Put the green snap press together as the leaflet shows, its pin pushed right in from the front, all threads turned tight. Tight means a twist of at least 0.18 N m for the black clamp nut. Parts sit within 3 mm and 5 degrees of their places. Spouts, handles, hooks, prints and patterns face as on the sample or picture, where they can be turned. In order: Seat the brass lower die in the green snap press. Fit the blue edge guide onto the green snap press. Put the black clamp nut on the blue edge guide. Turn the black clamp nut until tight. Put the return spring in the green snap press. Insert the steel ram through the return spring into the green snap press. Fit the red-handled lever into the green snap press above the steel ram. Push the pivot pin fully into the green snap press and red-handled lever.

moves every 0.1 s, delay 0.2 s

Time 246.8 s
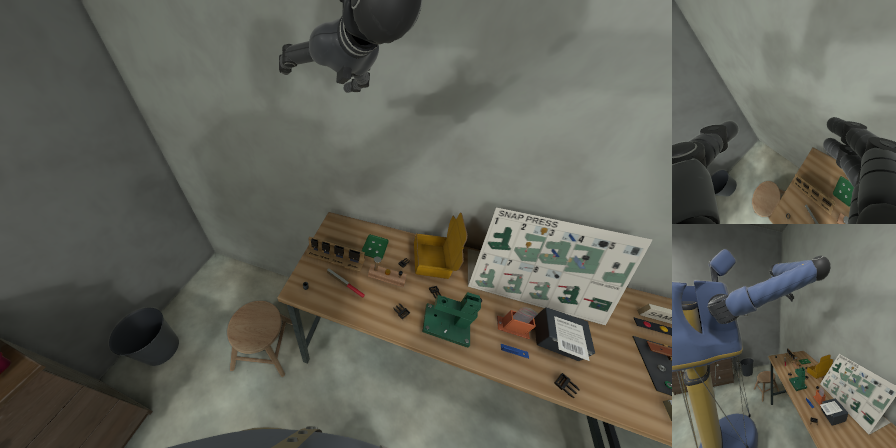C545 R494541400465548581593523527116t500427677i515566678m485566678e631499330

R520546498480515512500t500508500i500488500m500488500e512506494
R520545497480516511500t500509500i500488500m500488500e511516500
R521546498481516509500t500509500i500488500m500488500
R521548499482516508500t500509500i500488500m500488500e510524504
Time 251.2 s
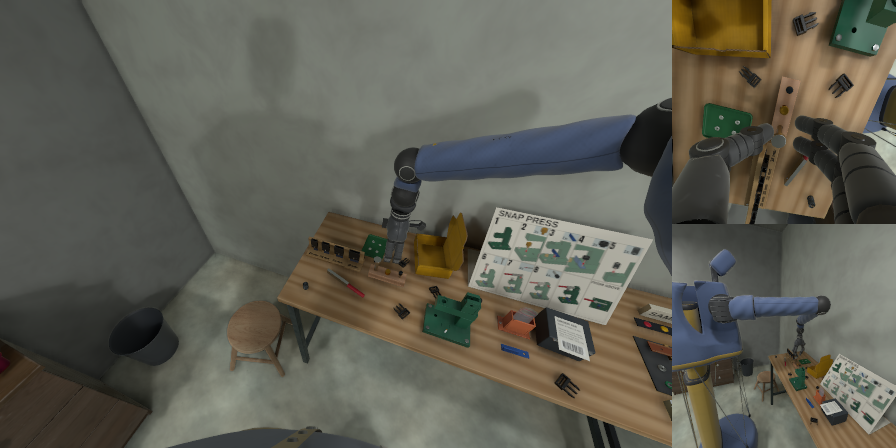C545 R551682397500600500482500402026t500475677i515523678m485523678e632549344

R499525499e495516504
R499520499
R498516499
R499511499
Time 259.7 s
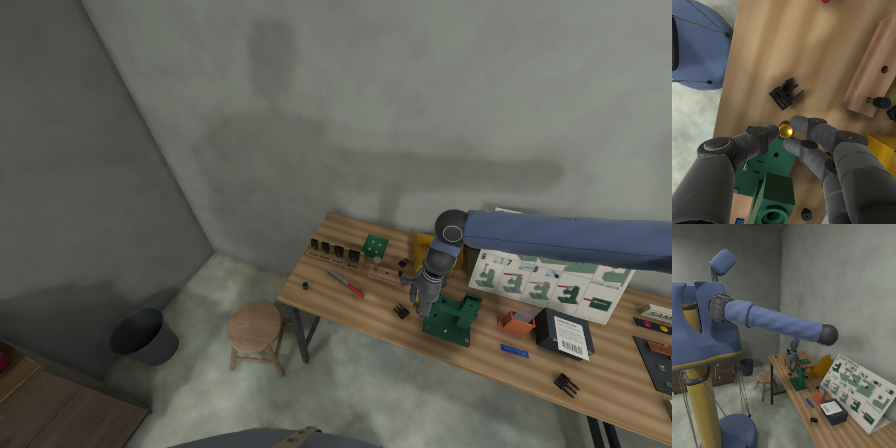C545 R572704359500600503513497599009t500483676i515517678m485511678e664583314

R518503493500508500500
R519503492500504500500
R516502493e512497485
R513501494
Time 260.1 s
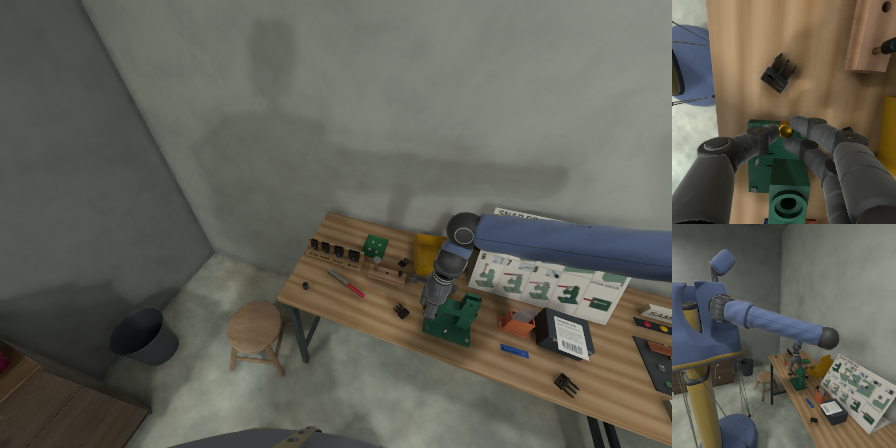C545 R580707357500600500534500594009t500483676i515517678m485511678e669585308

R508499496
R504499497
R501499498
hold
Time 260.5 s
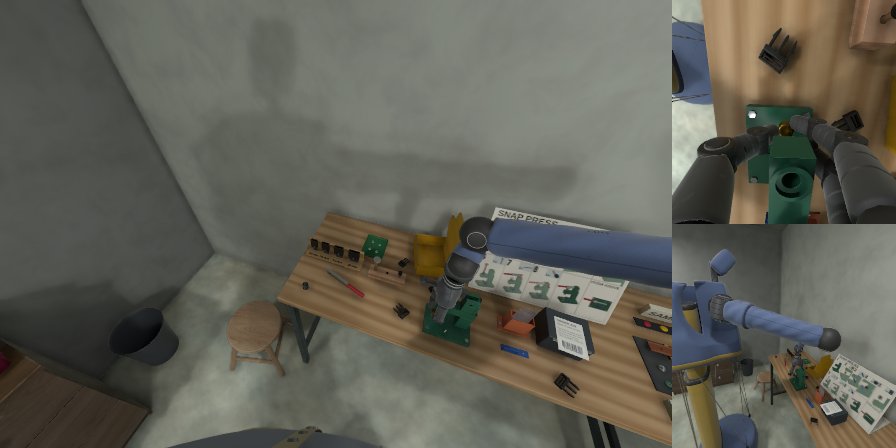C545 R587708355500600500536500593009t500483676i515517678m485511678e673584303

R499498499
hold
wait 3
R500500500
R501501500
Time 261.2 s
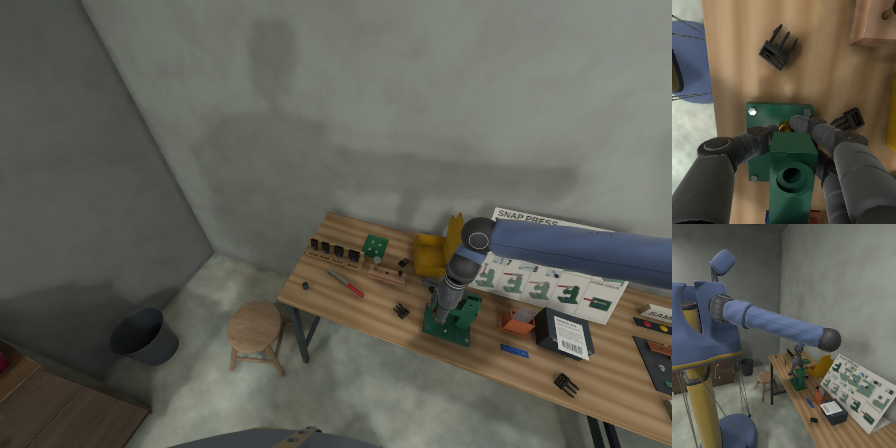C545 R588708354500600500536500593009t500483676i515517678m485511678e673584302

R502503500
R503505500
R502506499
R500506499
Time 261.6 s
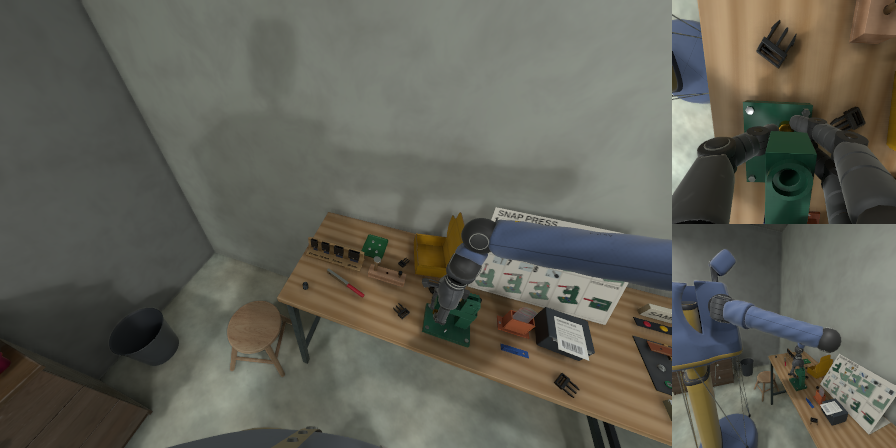C545 R589709355500600500536500593009t500483676i515517678m485511678e674584302

R499505500
R499503500
hold
R498499499
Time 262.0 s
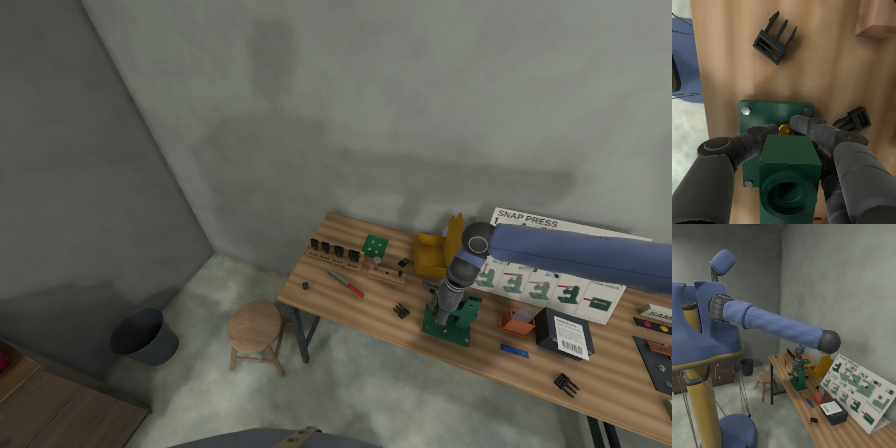C545 R589713355500600500536500593009t500483676i515517678m485511678e673586301

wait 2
Rt500503499m500499500
Rt500501500i500498500
Rt500499500i500501500m500501500
Rt500498500i500502500m500502500
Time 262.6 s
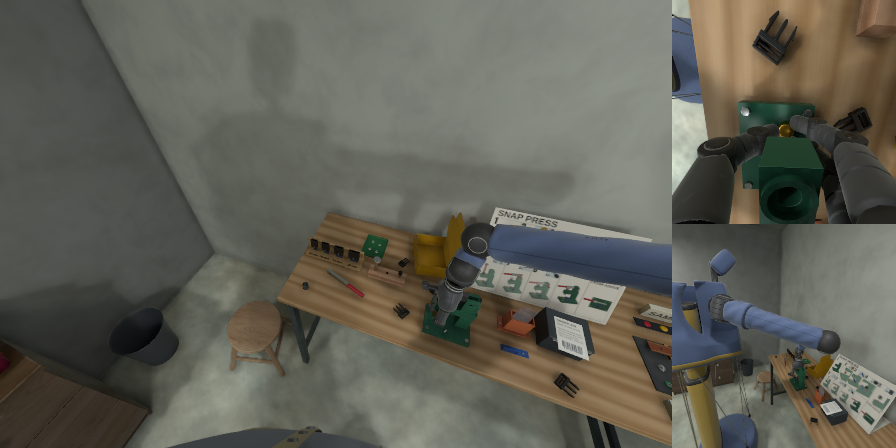C545 R589713355500600500536500593009t500483676i515517678m485511678e673586301

Rt500497500i500504500m500504500
Rt500496500i500505500m500505500
Rt500495500i500506500m500511500
Rt500497500m500509500
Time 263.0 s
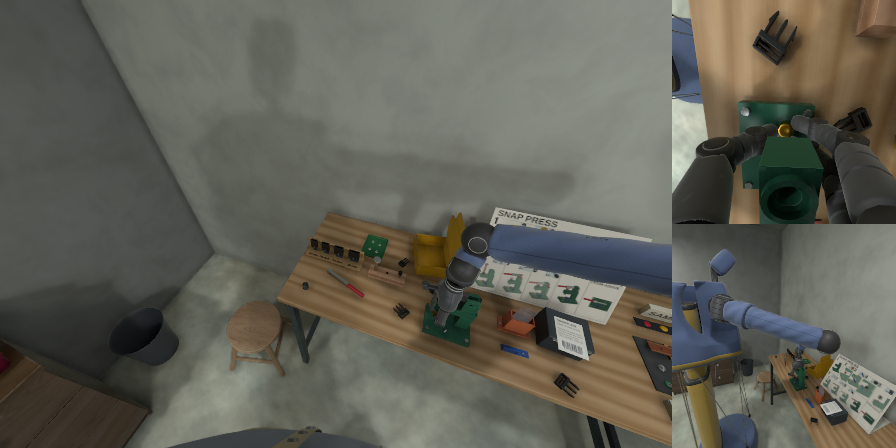C545 R589713355500600500536500593013t500480677i515519678m485512678e673586301

hold
Ri500504500
Ri500504500
Ri500504501
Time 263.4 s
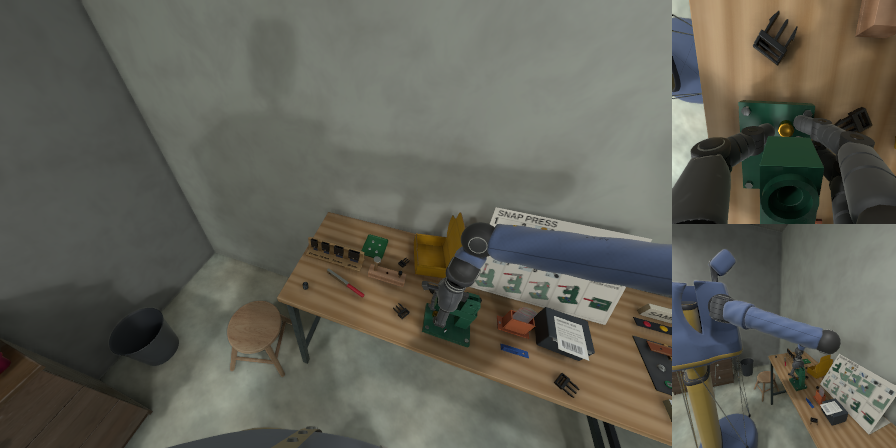C545 R589713355500600500536500593023t500476677i515522678m485522678e673586301

Ri500504501
hold
Ri500504502
Rt500505500i500500501m500496500
R499497500i500497501m500495500
R497495500i500496501
R492492502i500495500m500497500
R486489504t500502499i500499499
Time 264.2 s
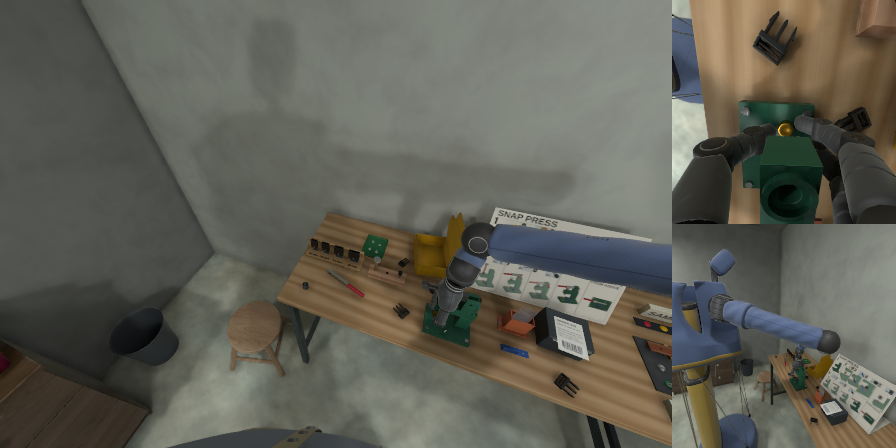C545 R589712355500600500536500593020t500480677i515523678m485520678e673586301

R480486506500497500500t500506498i500497499m500496499e489495516
R475485505501493499500t500501500i500498500m500499500e488492519
R473484502502488499500t500499500e487494518
R474484498502484498500t500497501
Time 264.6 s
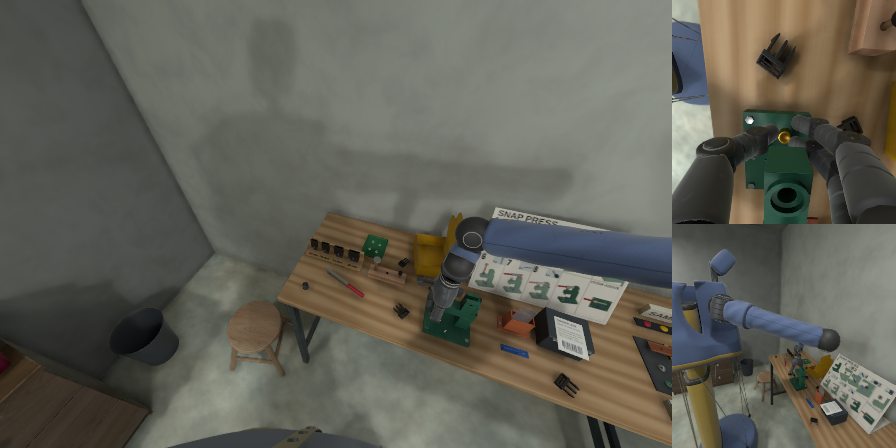C545 R584708357500600500534500594013t500483676i515519678m485517678e670585306

R479485493503478497500e491493513
R486486487505474496500e494479512
R494487483506472494500e499476508
R500488479506471493500e503484500
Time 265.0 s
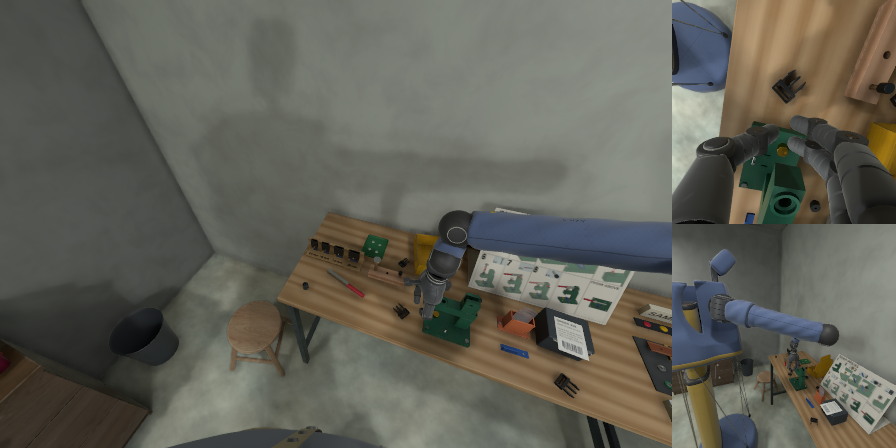C545 R573702356502600504509495599012t500482676i515517678m485516678e665581313

R505490478507471492500m500501500
R510491477507472491500
R515494476505472490500
R519495477504471490500e517497478
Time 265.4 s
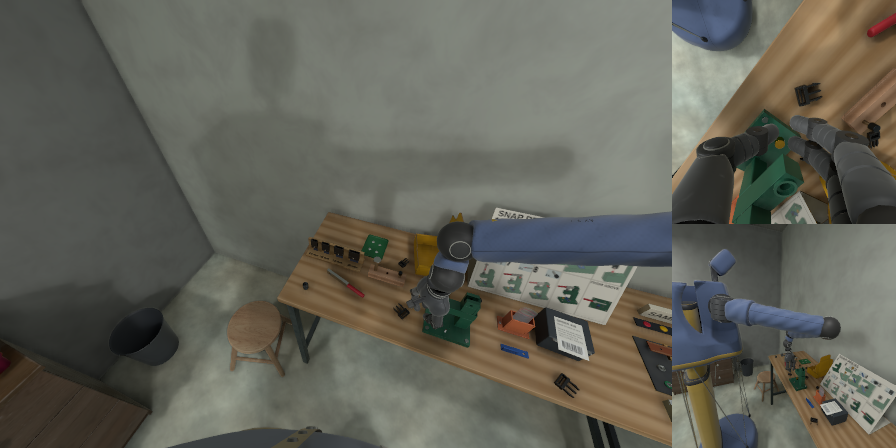C545 R574697348507598518465486592013t500482676i515517678m485516678e666573315

R524496478502471490500e522496470
R528497478500472490500e530504457
R531498480499472490500
R533500481498472490500
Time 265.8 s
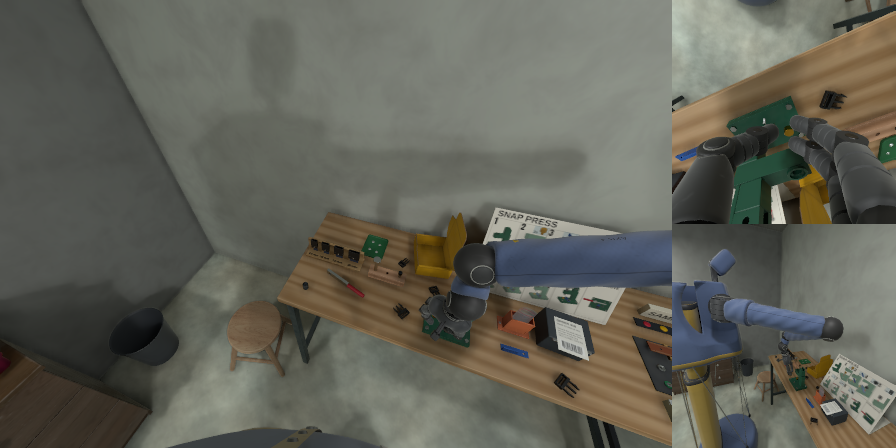C545 R581695339511595528430488571013t500482676i515517678m485517678e673572306

R533501484498473490500
R532501486498474490500
R532502488497475491500
R532503490496475492500e522494440
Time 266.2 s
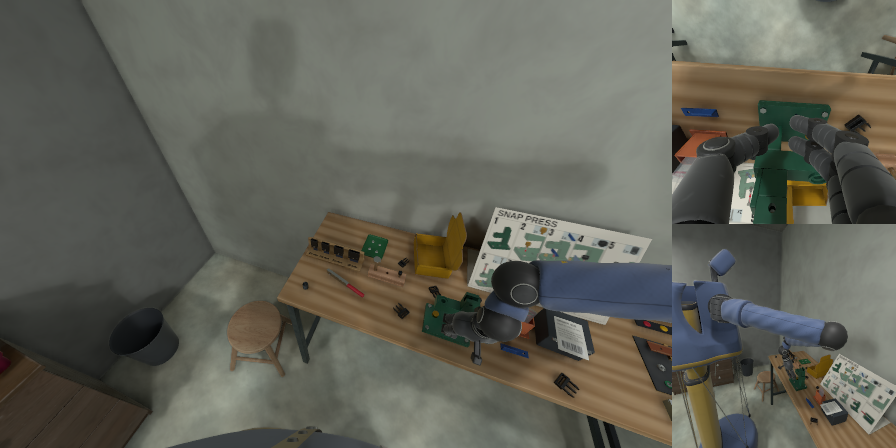C545 R598695331513594532405503530013t500482676i515517678m485517678e686573285

R533503492496475493500e519490441
R533504493495475493500
R534505494493474494500
R534505497492472495500
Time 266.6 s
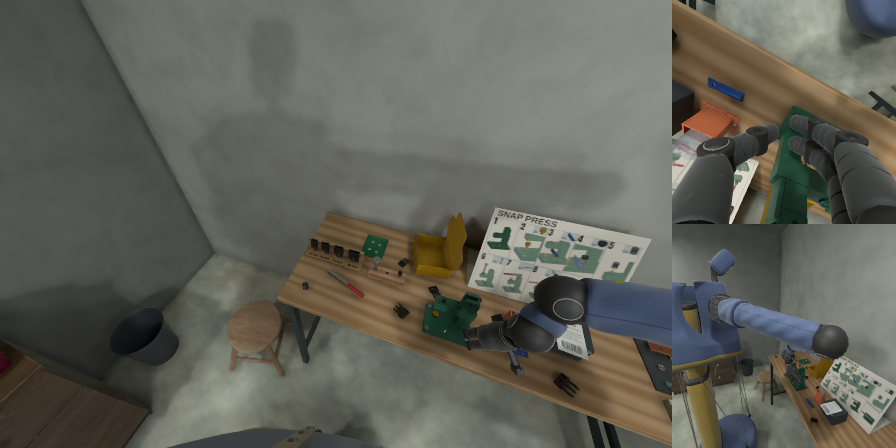C545 R613697327512594532402516491013t500482676i515517678m485517678e695570262

R533506499491471495500
R529507499491471495500
R526508500491471496500e502494490
R522509501493471496500e501494495
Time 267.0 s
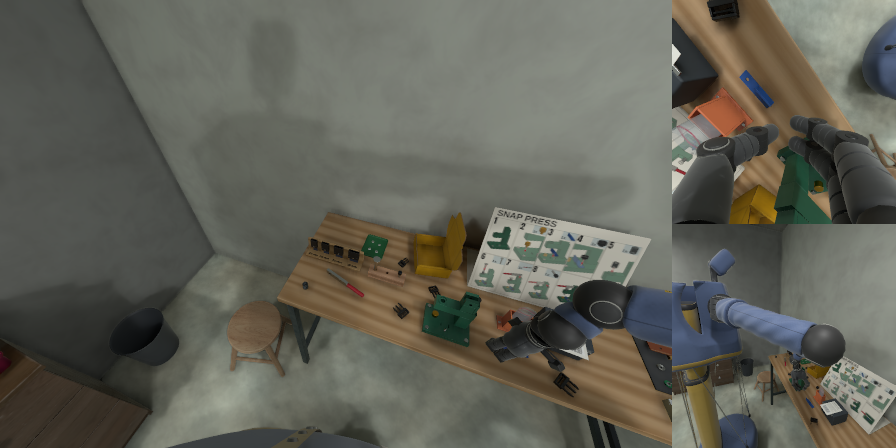C544 R628701326509597525416520450013t500482676i515517678m485517678e698567246

R516508501494472496500e500499499
R511507500496476497500e500501498
R507506500497481497500
R504503500498487498500
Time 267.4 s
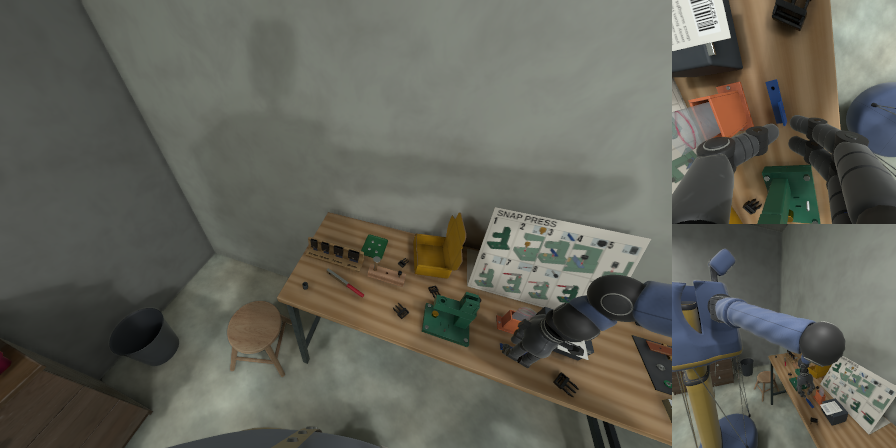C545 R638705326505598517447517417013t500482676i515517678m485517678e699566244

R501501500499492499500
R499500499500496499500
hold
hold
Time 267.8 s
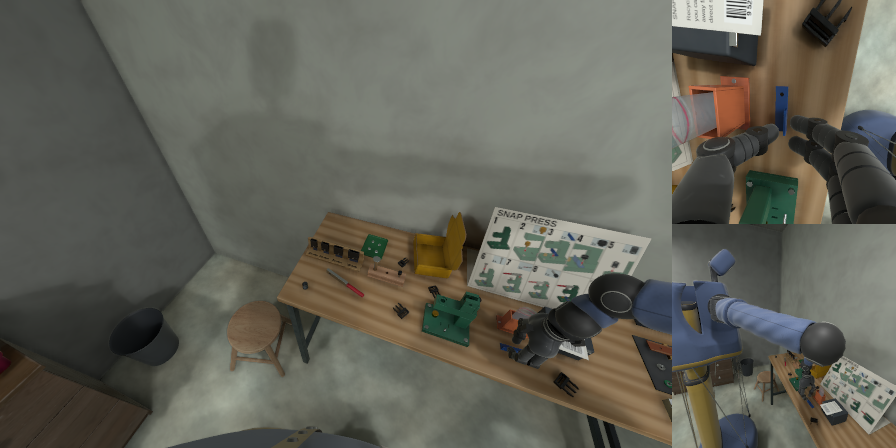C545 R641707327505599514467515407013t500482676i515517678m485517678e699566244

hold
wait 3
R499502500
R499507501
R499512501500501500500
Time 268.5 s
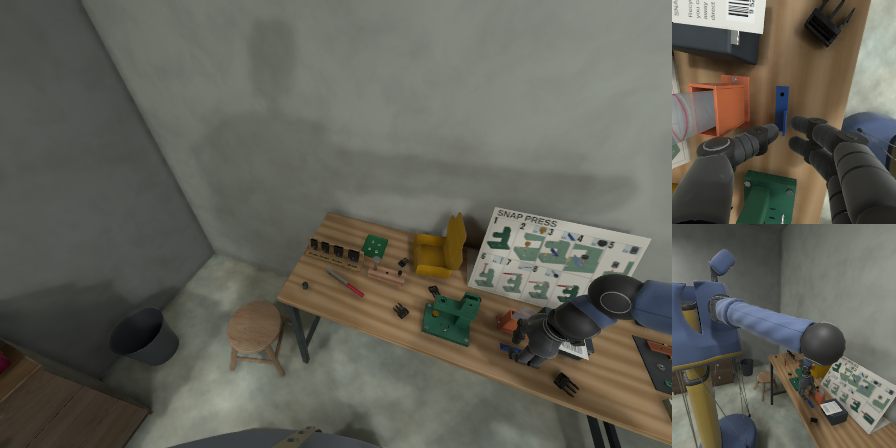C545 R641707327505599515468515406013t500482676i515517678m485517678e699566245

R500515501
R499515501
R498513500
R499509500
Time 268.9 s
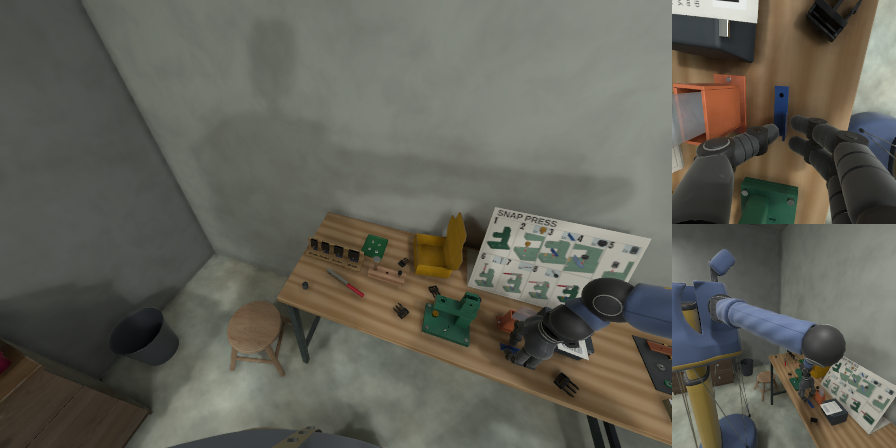C545 R641713327505599514467515407013t500482676i515517678m485517678e698568247

R500505499
hold
Ri500501501m500501501
Ri500502501
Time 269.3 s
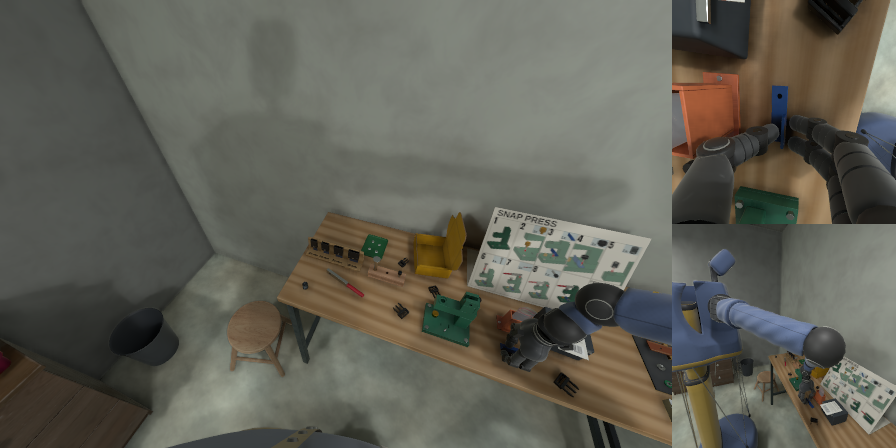C545 R641718328505599514467515407012t500482676i515516677m485516677e698570249

hold
Rt500504500i500498501m500498501
R500499500i500497501m500497501
R500498500t500505500m500497501
R499498499t500505500i500495500m500496500
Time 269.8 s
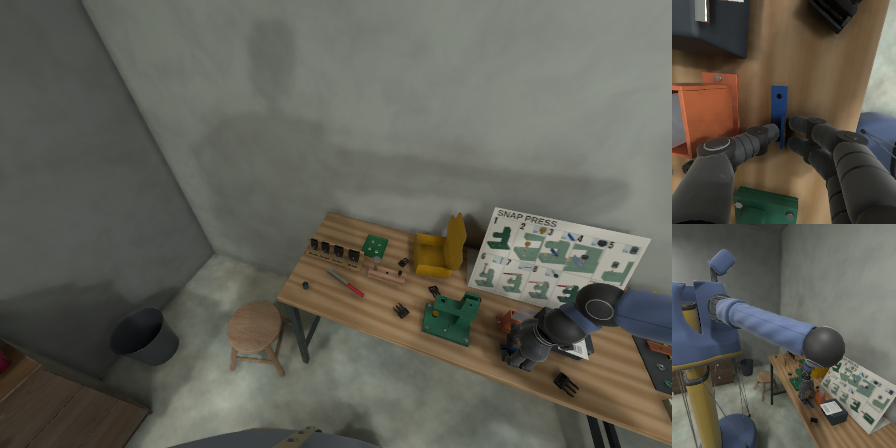C545 R641717328505599514467515407010t500483676i515515678m485515678e698570249

Rt500505500i500495500m500495500
Rt500499500i500495500m500495500
Rt500501500i500499500m500499500
Rt500507497i500496498m500497498
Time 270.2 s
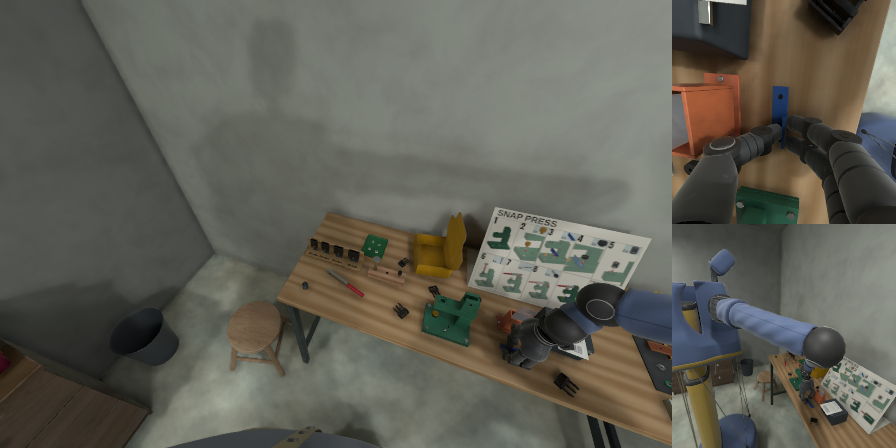C545 R641717328505599515467515407002t500487677i515511678m485512678e698570249

R499499500t500513494i500493496m500494496
Rt500517492i500490495m500490495
Rt500515493
Rt500514494
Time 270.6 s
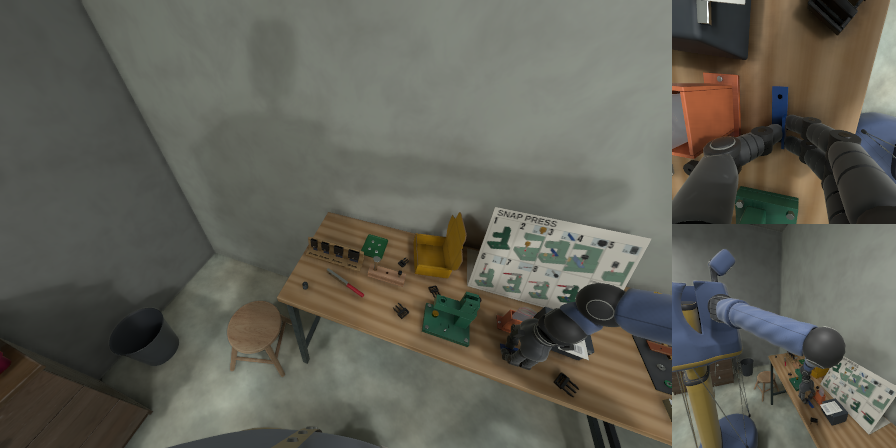C545 R641717328505599515467515407000t500488676i515510678m485511678e698570249

hold
Ri500489496
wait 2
R499497499
R499495499
R499493500
R499491500
R499488499
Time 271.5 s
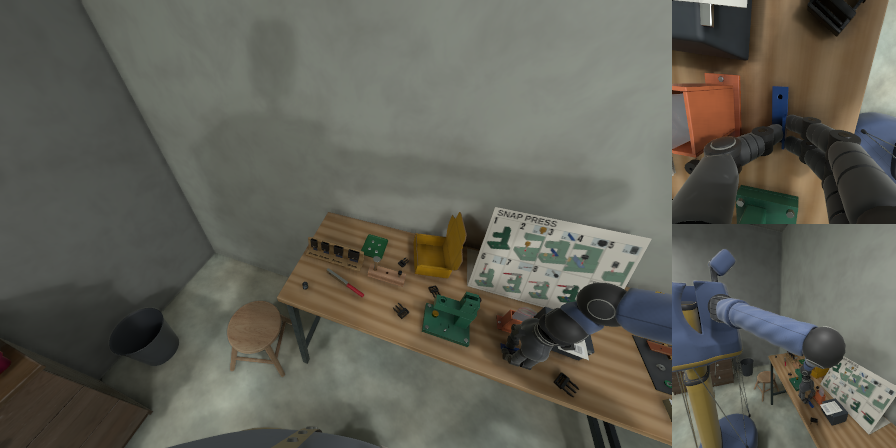C545 R641716327505599515467515407000t500489676i515510678m485511678e698570248

R498485499e501493496
R498486499
R499490500
R499495500
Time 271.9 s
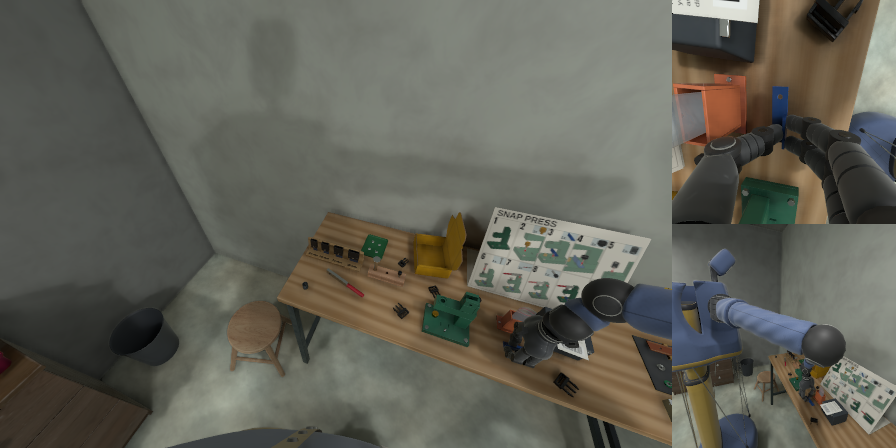C545 R641712327505599515467515407000t500489676i515510678m485511678e698568247

R499497500
hold
hold
R499497499500503500500
R499495499500506500500
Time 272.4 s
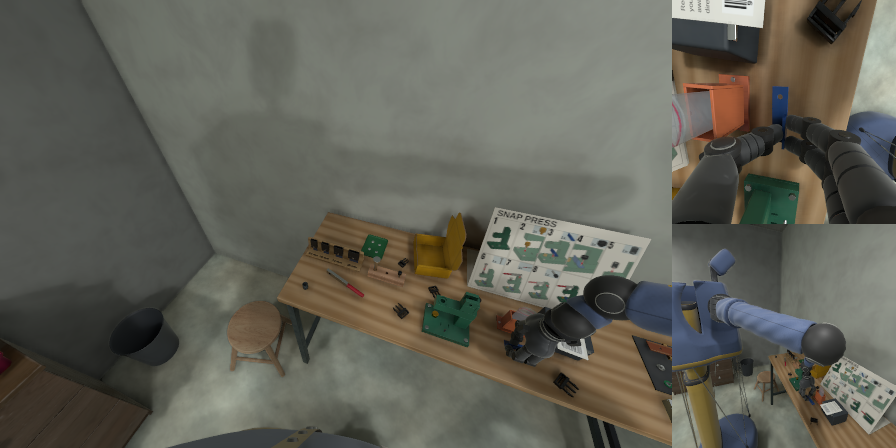C545 R641710328505599515467515407000t500489676i515510678m485511678e698567246

R498493499500511500500
R498492500500515501500
R498491501500520501500
R498490501499524501500
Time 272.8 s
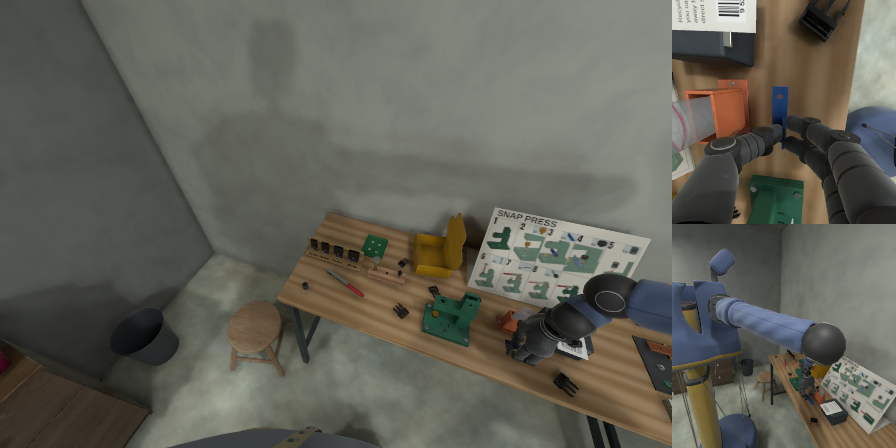C545 R641709327506599514458515410000t500489676i515510678m485511678e698567247

R498491501499527501500e497497513
R497492501499529500500
R497493502500529500500
R497496502500529500500
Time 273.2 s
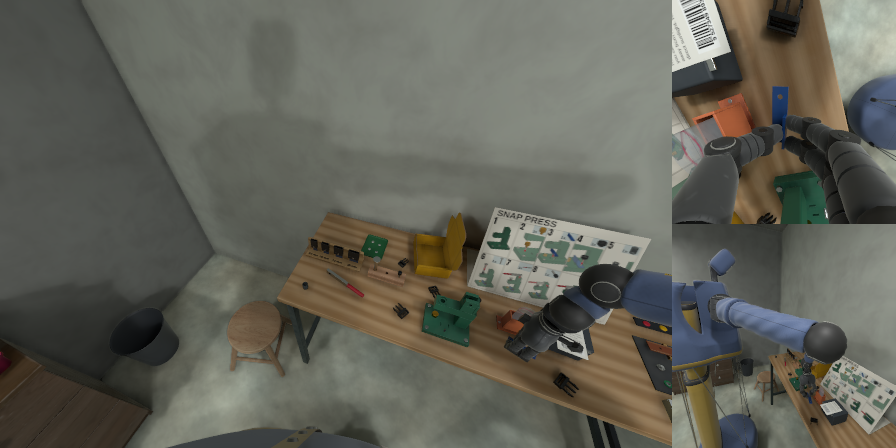C545 R641706328508599511433514427000t500489676i515510678m485511678e698566250

R498499501499529500500
R498501502500529499500
R498504502500529498500e495504519
R497507501500529499500e494504519
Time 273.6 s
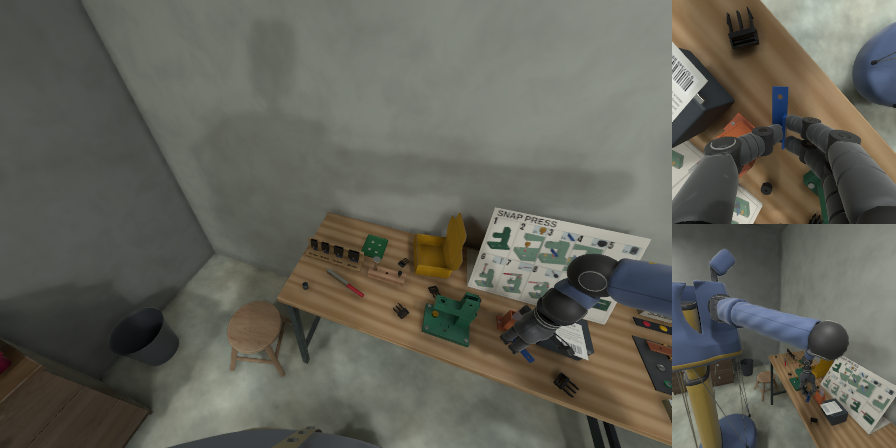C545 R640704329511599507408513463000t500489676i515510678m485511678e696567256

R497509501500527499500e494506517
R498511501500524498500
R499513500500520498500
R499514500500515499500i500488495
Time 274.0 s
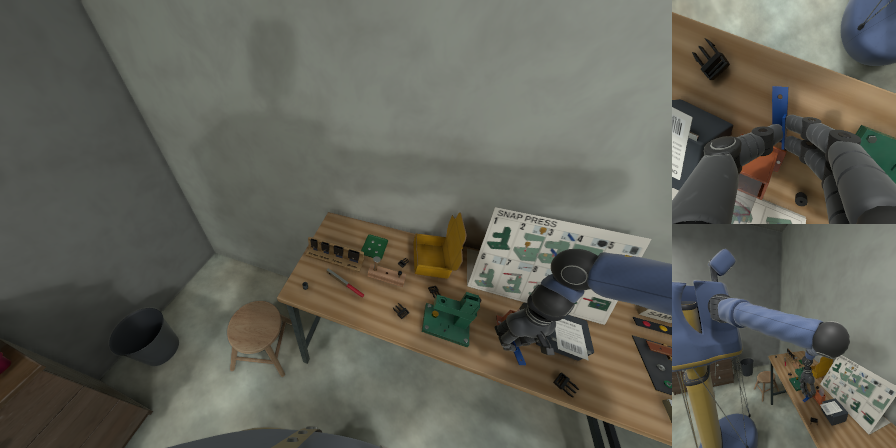C545 R640707329514599501401514507000t500489676i515510678m485511678e694569264

R499512499500510499500
R498510499501505499500
R498507499501502500500
R499504499
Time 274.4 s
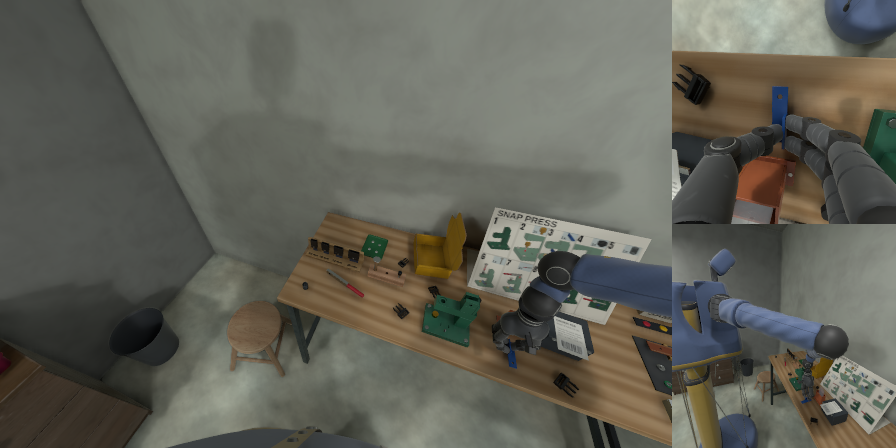C545 R640715329516599496408516535000t500489676i515510678m485511678e692573269

R499502499
hold
hold
hold
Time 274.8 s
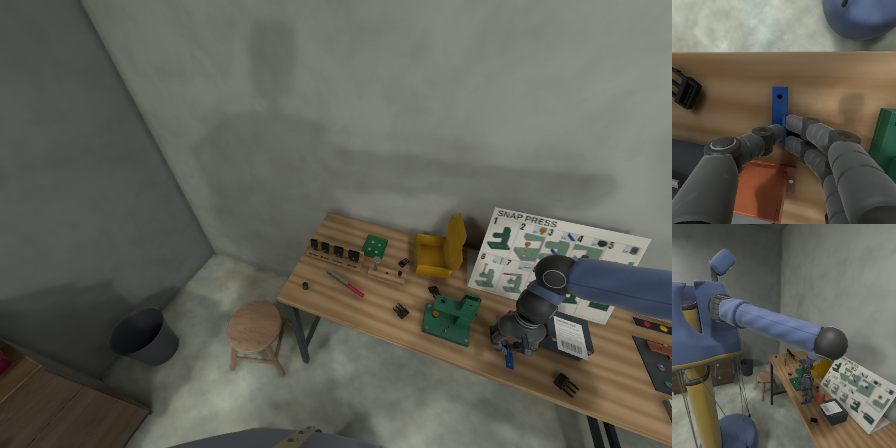C545 R640717330515599496408516537000t500489676i515510678m485511678e692574269

R499500499
hold
R499500499
hold
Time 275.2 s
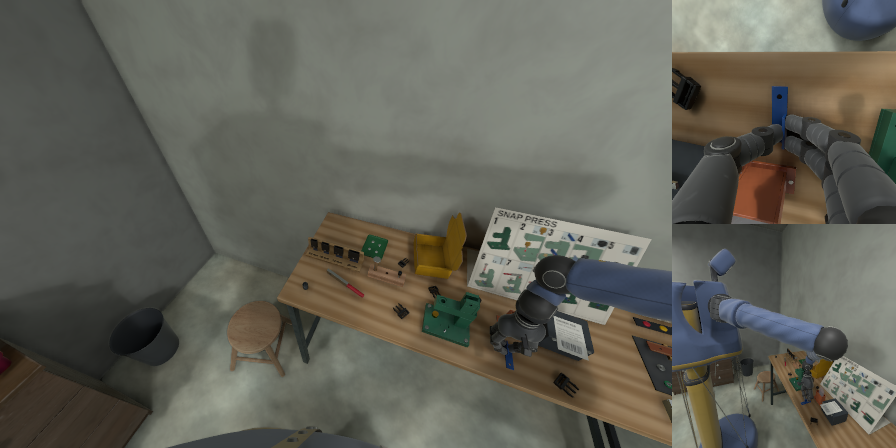C545 R640718330515599496408516537000t500489676i515510678m485511678e692575269

hold
Rt500506497i500494497m500495498
Rt500501500i500499500m500499500
Rt500498500i500502500m500502500
Rt500497500i500503500m500503500
Rt500496500i500504500m500504500
Rt500495500i500506500m500505500
Rt500495500i500507500
Rt500495501i500507501m500504501
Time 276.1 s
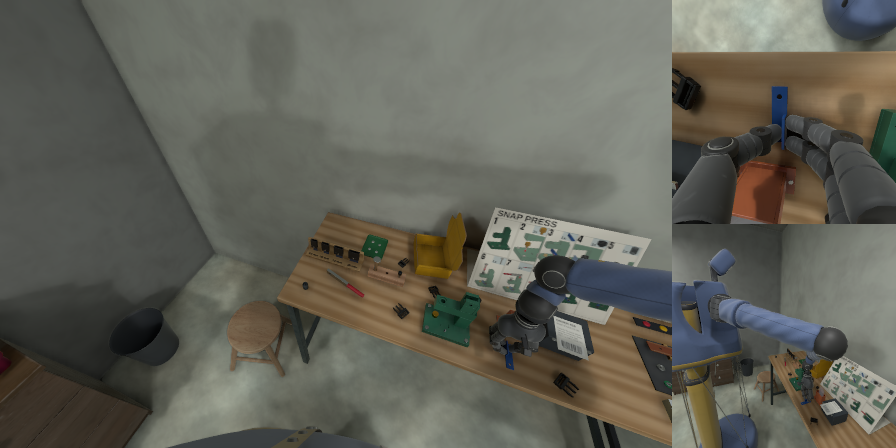C545 R640718330515599496408516537004t500486676i515511678m485513678e692575270

Rt500498500i500507501m500504501
Ri500506502m500504501
Rt500501500i500506502m500505501
hold
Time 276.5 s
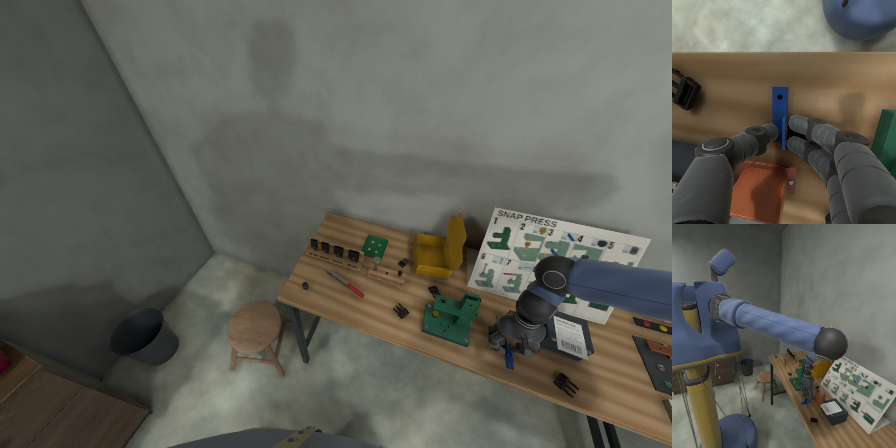C545 R640718330515599496408516537013t500481676i515516677m485516677e692575269

Ri500506503m500504502
R499498500m500504502
R499495500
R498490500
R498484499i500501501m500498500e502492497
R499483499i500497499m500497499
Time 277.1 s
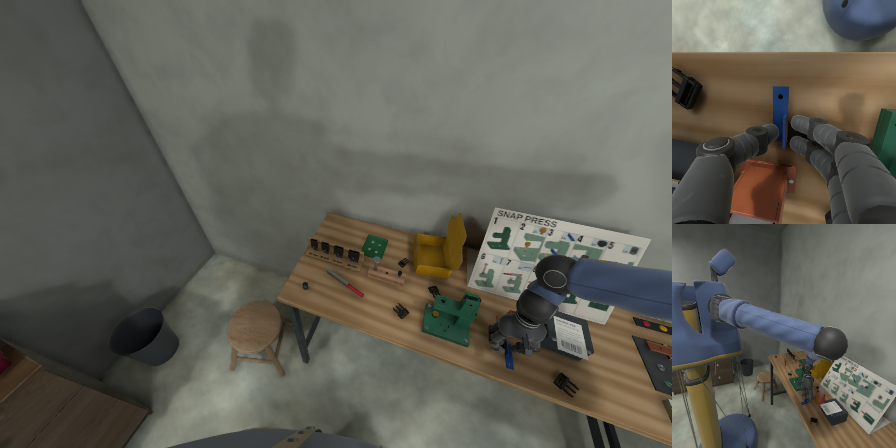C545 R640717330515599496408516537016t500482676i515520679m485520679e692574269

R499487500i500496498
R498492499m500498499
R499496499i500498499
hold
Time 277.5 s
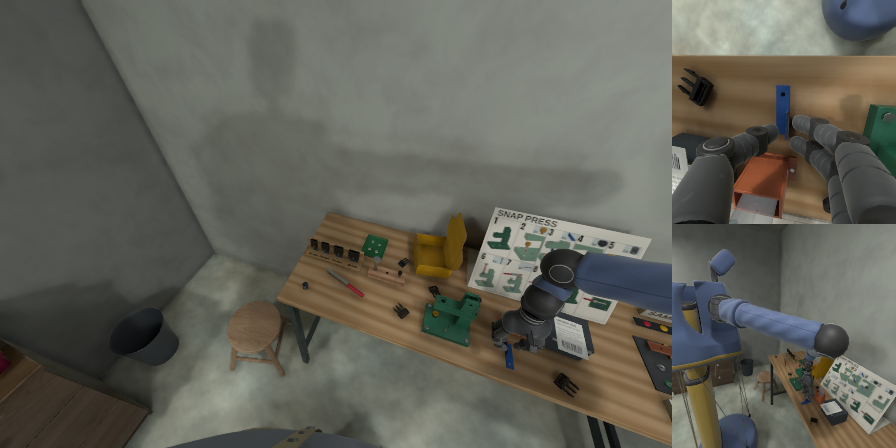C545 R640711330515599497408516537015t500482677i515519679m485518678e693571268

hold
hold
Rt500496502i500503502m500503502
Rt500479507i500521506m500521506
Rt500457507i500544506m500547506
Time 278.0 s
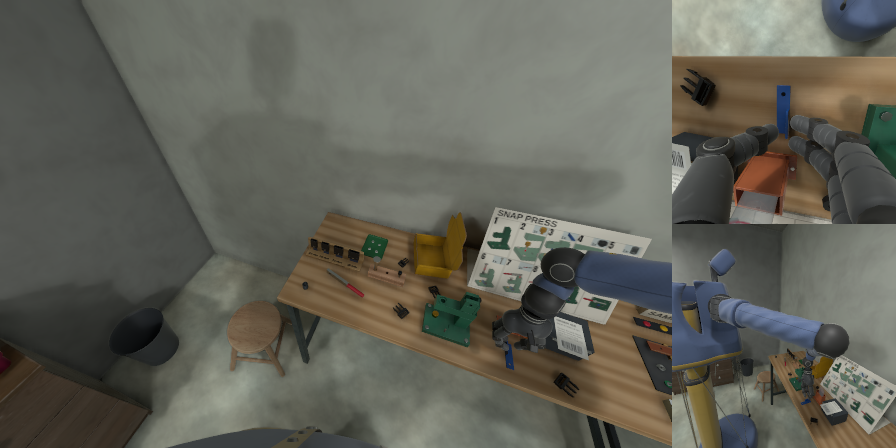C545 R640710330515599496408516537014t500482677i515518678m485518678e693571268

Rt500439500i500559501m500555501
Rt500446494i500550495m500554494
Rt500467493i500535493m500535493
Rt500484495i500518495m500519495
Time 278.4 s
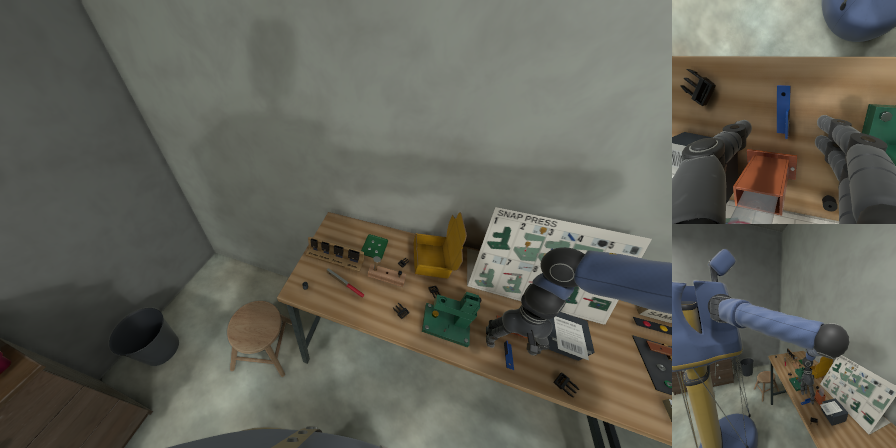C545 R640710330515599496408516537110t500433683i515565684m485564684e693571268

Rt500493498
hold
hold
R498499498500500501500t500509500i500492500m500492500
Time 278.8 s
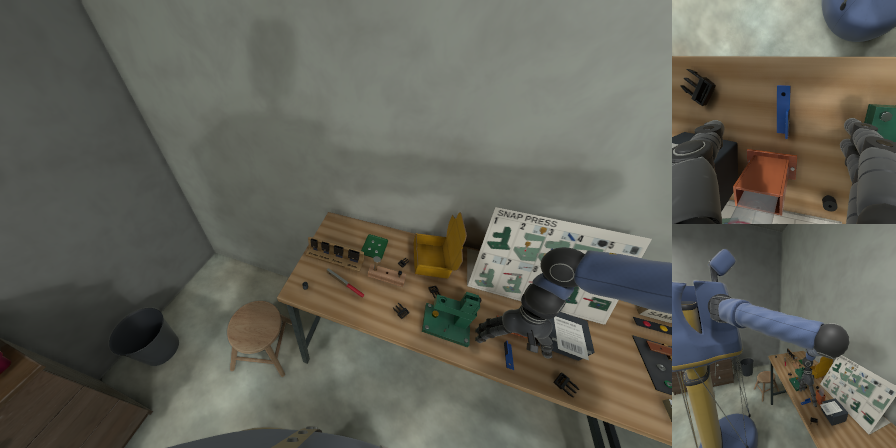C545 R640710330515599496408516537153t500409677i515590678m485590678e693571268

R498500495t500513500i500488500m500488500
R498500491501500503500i500489500m500489500
R498501488502500505500t500509499i500490499m500490499
R497502485502500506500t500507500i500489500m500489500
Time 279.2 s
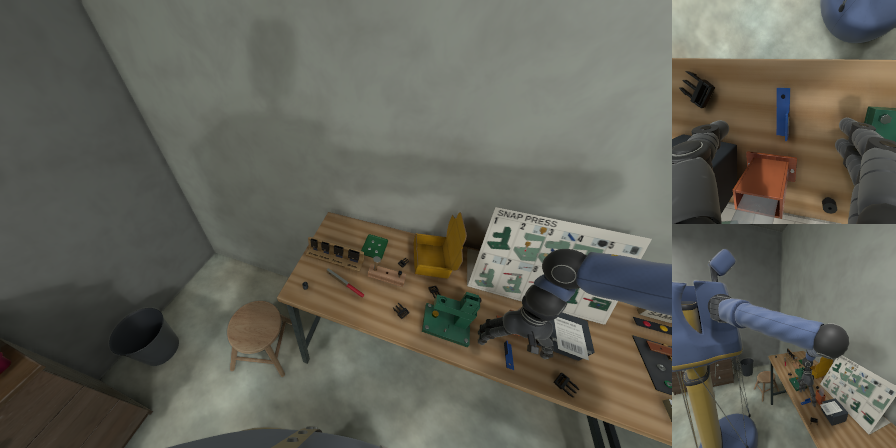C545 R639711328514599496408514537141t500417677i515581679m485581679e693571267

R497503483501499506500t500507500i500489500m500489500
R497502485501499506500t500506500i500488500m500488500
R497501488502500505500t500507500i500489500m500489500
R498500491502500504500t500507500i500489500m500489500
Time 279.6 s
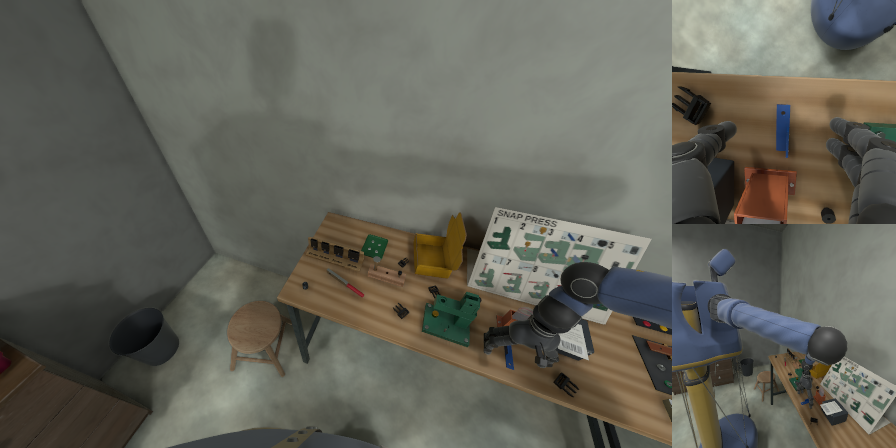C545 R638713322505600498407506536120t500426677i515568678m485568678e696571256

R498500494t500508500i500488500m500488500
R498500497500500501500t500508500i500489500m500488500
R499499499t500509500i500488498m500488498
Rt500509500i500488492m500488492
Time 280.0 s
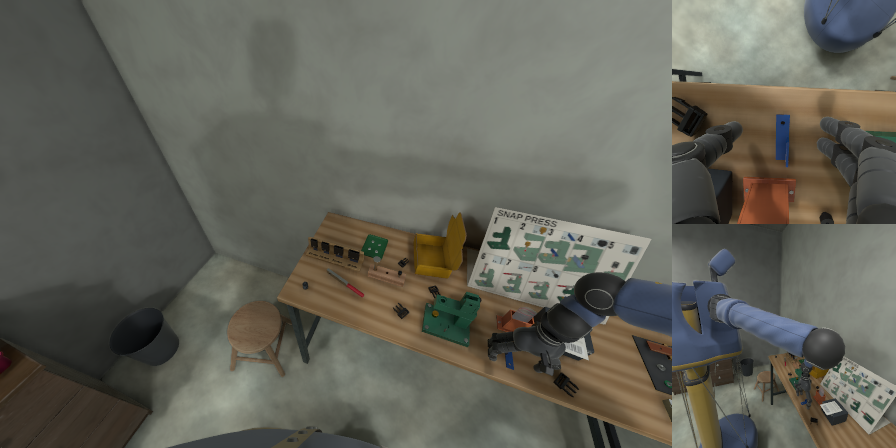C545 R638713319501600500407500536098t500435677i515555678m485555678e698571249

Rt500509499i500488487m500488486
Rt500509500i500488484m500488484
Rt500510498i500489489m500489489
Rt500512491i500489494m500489495
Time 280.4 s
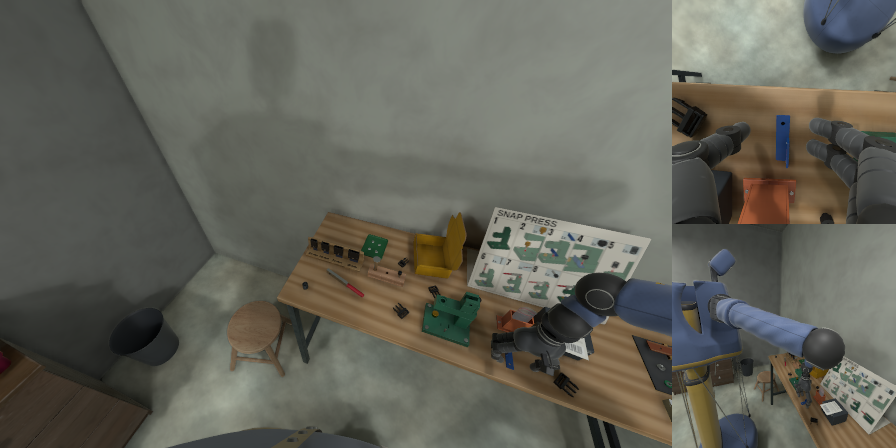C545 R638713319500600500407500536072t500445677i515539669m485539668e698571249

Rt500512486i500490498m500491498
Rt500512484i500494499
Rt500511490i500496500
Rt500509495
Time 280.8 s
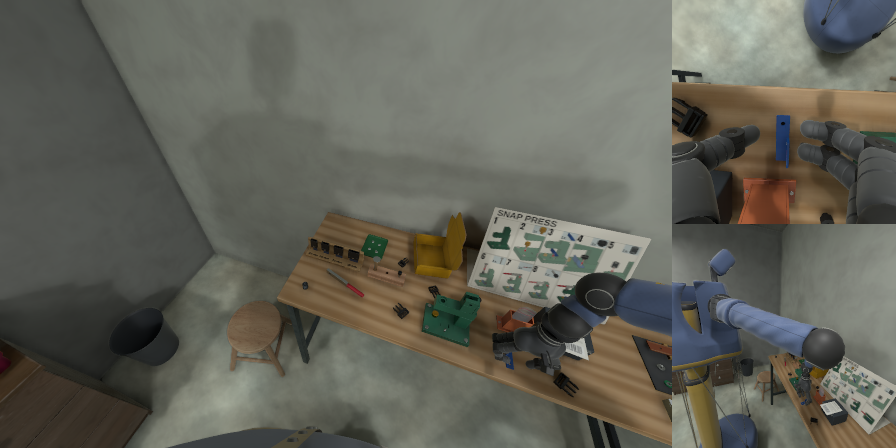C545 R638713319500600500407500536044t500460666i515527660m485527660e698571249

Rt500507499i500499500m500499500
Rt500505500
Rt500501500
Rt500503500
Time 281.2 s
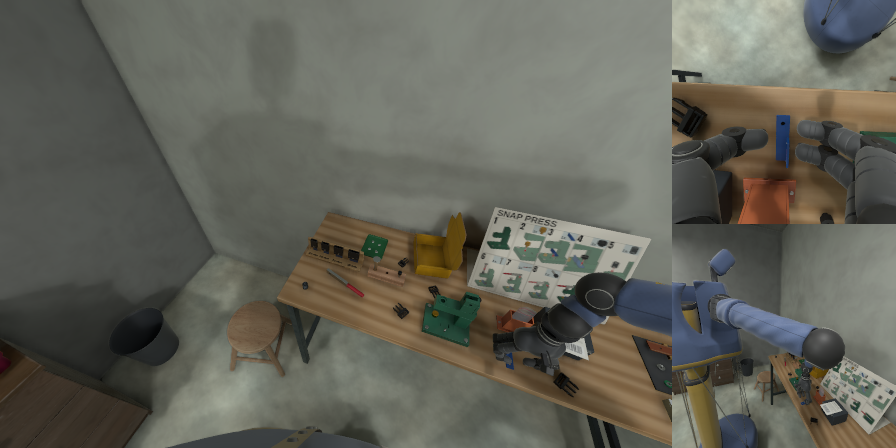C545 R638713319500600500407500536032t500471659i515524660m485525660e698571249

hold
hold
hold
R499502499
R499507500500499500500
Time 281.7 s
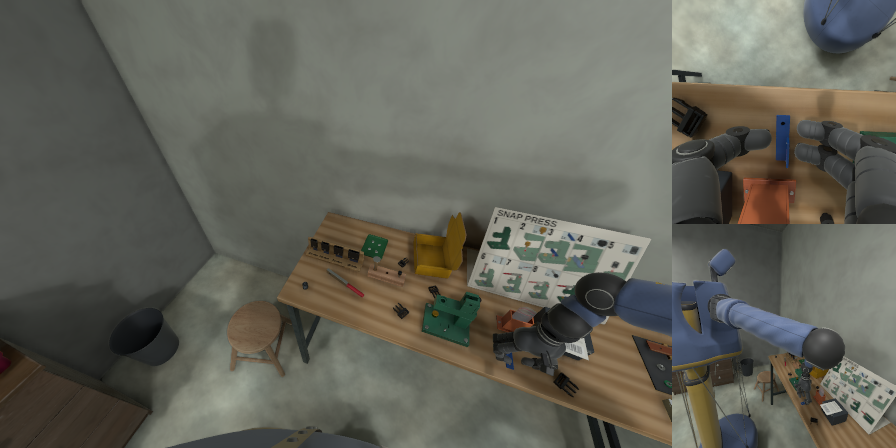C545 R638713319500600500407500536028t500474659i515524660m485524660e698571249

R498512501
R498515501e498504508
R498515500
R499513500
